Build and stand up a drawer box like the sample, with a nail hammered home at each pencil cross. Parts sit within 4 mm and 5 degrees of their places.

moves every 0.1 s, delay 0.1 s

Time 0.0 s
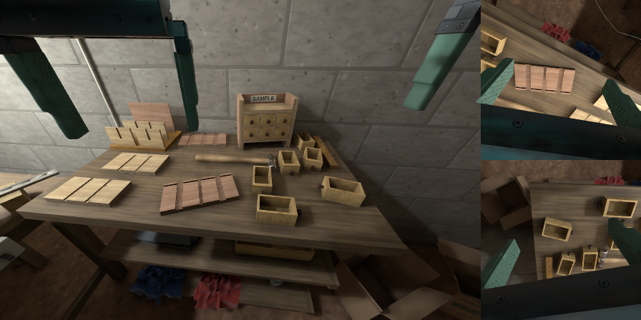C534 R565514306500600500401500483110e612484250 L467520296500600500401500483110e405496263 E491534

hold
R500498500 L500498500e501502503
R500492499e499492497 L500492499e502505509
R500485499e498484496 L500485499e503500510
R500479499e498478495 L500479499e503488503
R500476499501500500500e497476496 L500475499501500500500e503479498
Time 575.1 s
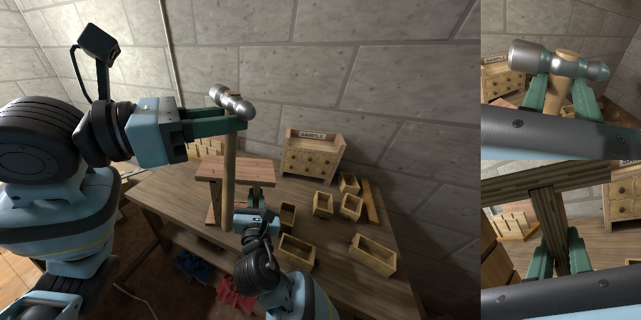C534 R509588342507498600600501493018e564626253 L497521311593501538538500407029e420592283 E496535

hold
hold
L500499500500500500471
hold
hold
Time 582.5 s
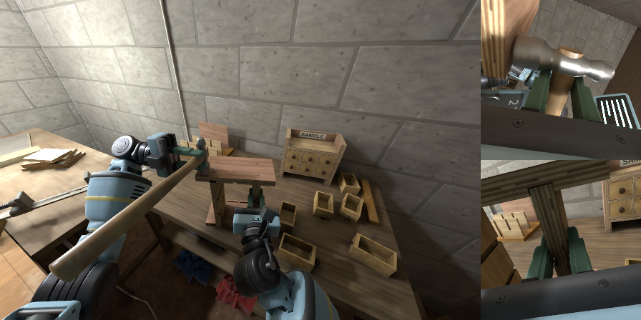C534 R509588342507498600600501493018e564626253 L474550333596497472500401512025e420590284 E496535

hold
hold
hold
hold
L509496496500499500500
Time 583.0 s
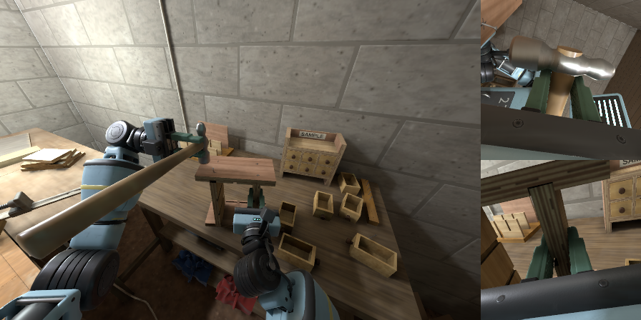C534 R508588342507498600600501493018e564626253 L475547333596498472502401513025e420590284 E496535

L518494493501499501500
L522494491501499501500
L520495493500498501500
L512497495
hold
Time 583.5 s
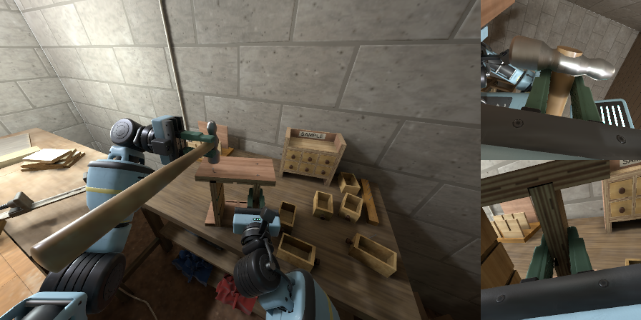C534 R508588342507498600600501493018e564626253 L484545330597500474503401512025e424592284 E496535

hold
hold
L501474501500501501500
L501463501500501502500
L499520500501500502500
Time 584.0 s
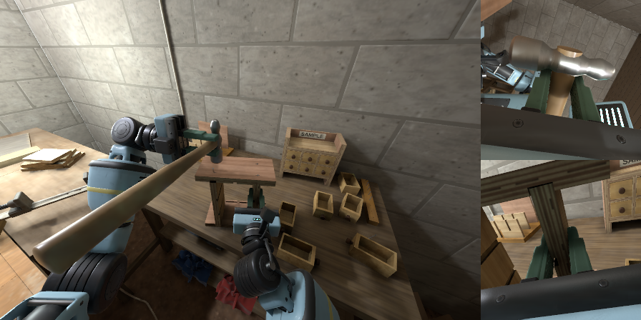C534 R509588342507498600600501493018e564626253 L484538330596500473504401511025e424586287 E496535

L497596500e493551466
L497571500e495538473
L500466500499500500500
L505418504497500504500
L502475500
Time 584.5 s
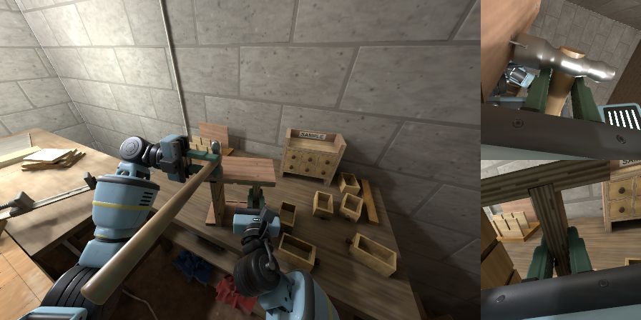C534 R509588342507498600600501493018e564626253 L484546330597501474504401511025e423589286 E496535

L498577499
L496572500
L500466500
L505417504
L502476500e497486509
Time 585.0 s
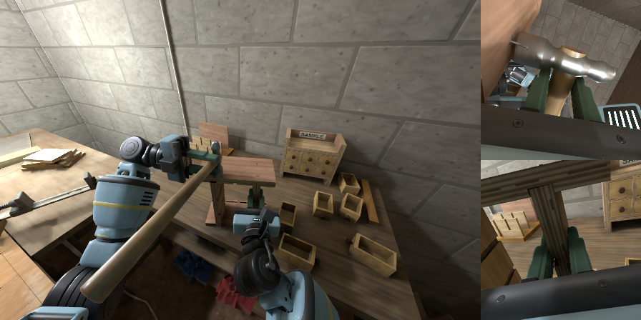C534 R509588342507499600600501493018e564626253 L484546330596501473504401511025e424588286 E496535

L497579498e494541471
L496571499e496539474
L500465500
L505417504
L502477500
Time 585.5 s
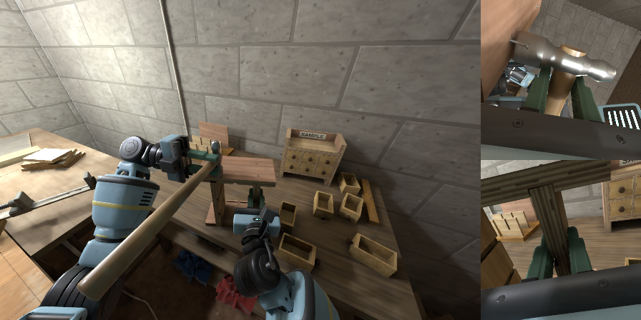C534 R509588342507499600600501493018e564626253 L484546330596501474504401511025e423588286 E496535

L498579498
hold
L500486500
L504460503
L502469501
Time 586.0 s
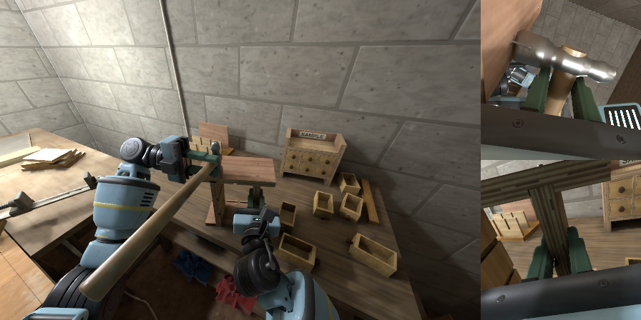C534 R509588342507499600600501493018e564626253 L484552330596501473504401511025e424594283 E496535

L499492499
hold
hold
hold
R500501500
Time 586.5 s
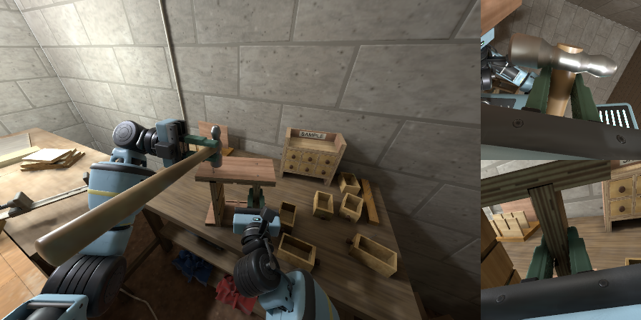C534 R508588342507499600600501493018e563626253 L484548330596502474505401512025e423593283 E496535

R500502500
R500503500
hold
hold
L500468498501500497500
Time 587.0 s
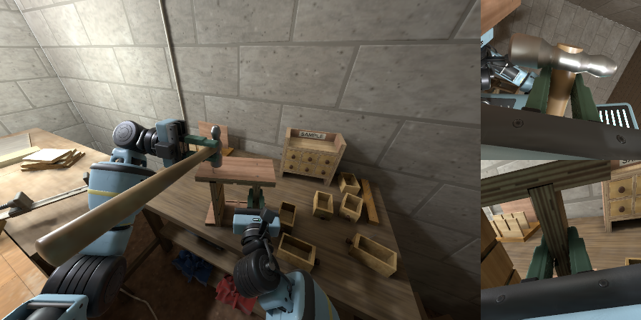C534 R509588342507498600600501493018e564626253 L484548330596502474505401511025e423593283 E496535

L500451496502499495500
L500510496502499496500e499512491
L499593499e497551464
L498573501
L500468500
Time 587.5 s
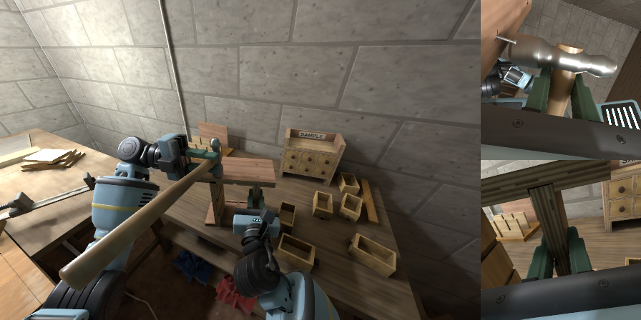C534 R509589343508498600600501492018e564626254 L483558328597495474497400508027e424601277 E496535

L503416503
L501476500
L499579500
L498571501
R499501500 L500465500
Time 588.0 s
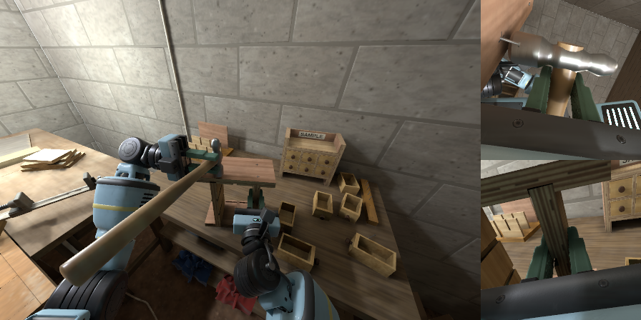C534 R509589343508498600600501492018e564626254 L483558328597495474497400508027e425601278 E496535

L503416502e496452533
L501477499
L499579499498500501500
L498572501
L499466500
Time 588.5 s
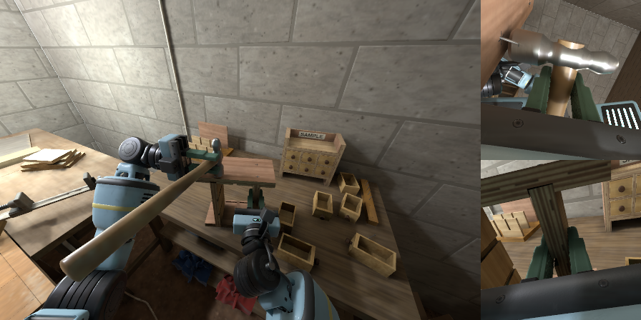C534 R509589343508498600600501492018e564626254 L483559328596495474498400509027e424601278 E496535

L503416503
L501476499
L499579499
L498572501
L500467500e498484512
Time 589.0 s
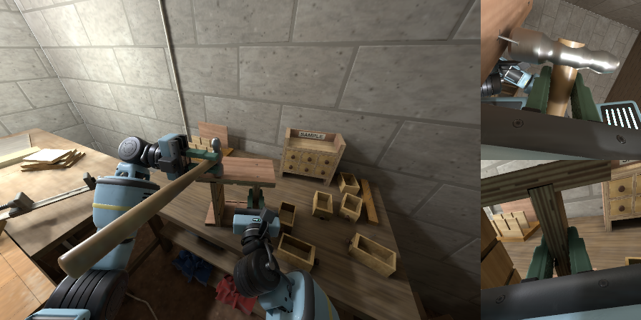C534 R509589343508499600600501492018e564626254 L483559328596496474498400509027e425601278 E496535

L503416503e497453533
L501476499e498487509
R500501500 L499578499e498540471
L498571501
L499467500
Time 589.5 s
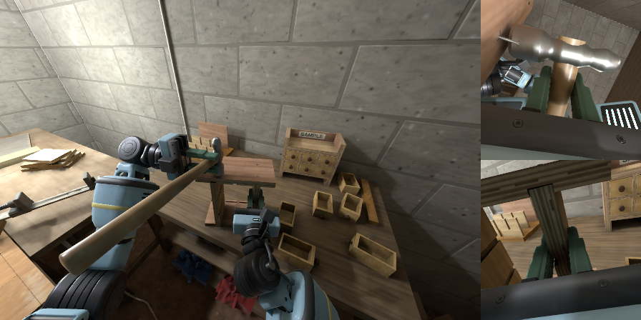C534 R509589343508499600600501492018e564626254 L483558328596495474498400509027e424601278 E496535

L503416503
L502476500
L500579499
L498573500
L499466500
